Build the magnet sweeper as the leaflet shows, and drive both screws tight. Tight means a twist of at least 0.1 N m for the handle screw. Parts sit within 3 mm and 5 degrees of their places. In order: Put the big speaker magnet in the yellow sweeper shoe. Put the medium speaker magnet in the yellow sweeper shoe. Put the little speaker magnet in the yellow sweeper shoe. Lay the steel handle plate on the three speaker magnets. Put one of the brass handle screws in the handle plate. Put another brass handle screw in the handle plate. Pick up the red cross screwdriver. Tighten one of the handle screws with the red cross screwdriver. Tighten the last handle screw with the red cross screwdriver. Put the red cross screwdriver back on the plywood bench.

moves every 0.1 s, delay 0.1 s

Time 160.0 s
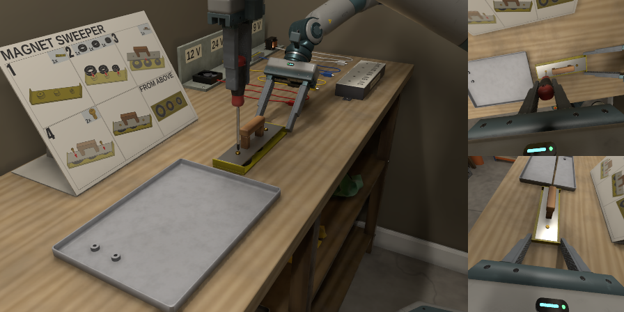C529 R522618497466571438413500549075e609546590 L501578459500600499542500591032e518499376

L500498498500421500500
L501498498500422500500e513477508
L501499498500422500500
L501499498500421501500e516476511
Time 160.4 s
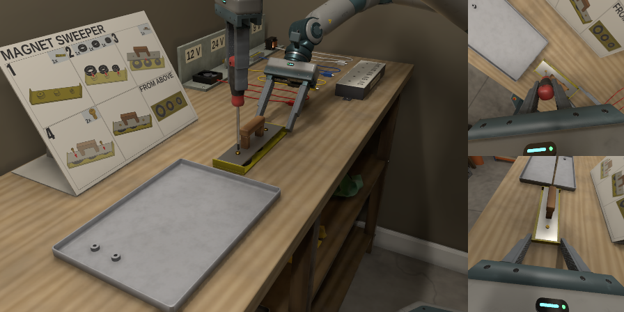C529 R522618497466571438413500549075e609546590 L501577459501600500457501590032e522492378

L501499498500421501500
L501500498500430501500e517478513
L501501498500453500500
L501503498
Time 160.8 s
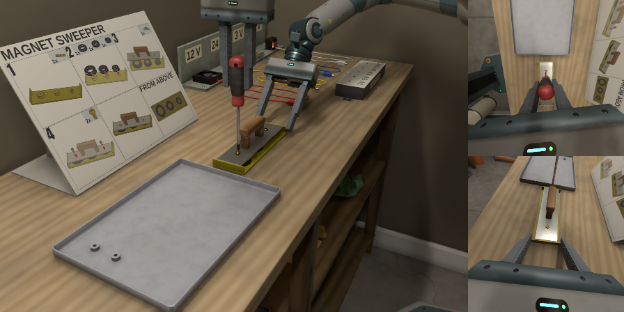C529 R522618497466571438413500549075e609546590 L501578459500600500404500528032e528484382

L500505498
L501505498
hold
L501502499
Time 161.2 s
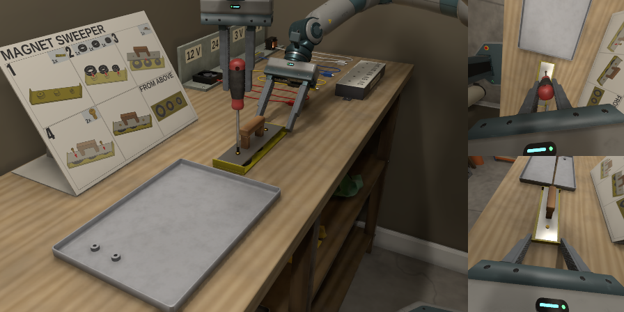C529 R522618497466571438413500549075e609546590 L501579459500600500401500515032e529482383

hold
hold
L501502499501524500500
L501502499501549500500e486519492
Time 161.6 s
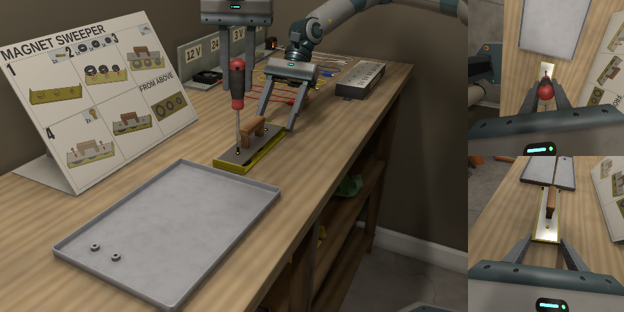C529 R522618497466571438413500549075e609546590 L501579459500600500401500516032e529482383

L501502499501569500500
L500502499501577499500
L500502500500579499500e480530490
L500502500500580499500
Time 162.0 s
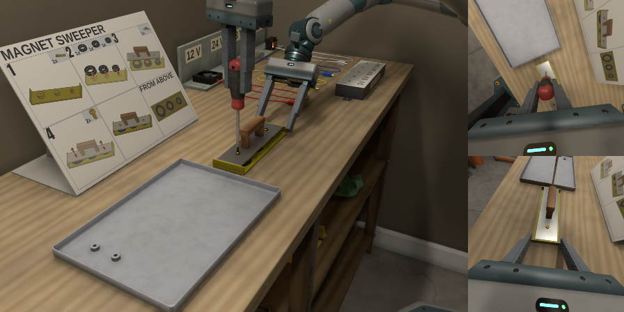C529 R522618497466571438413500549075e609546590 L501579459500600499437500578032e525488380

L501502500500580499500e484527494
L501502499501580499500
L501502499501580499500e487526494
L501502499501580499500
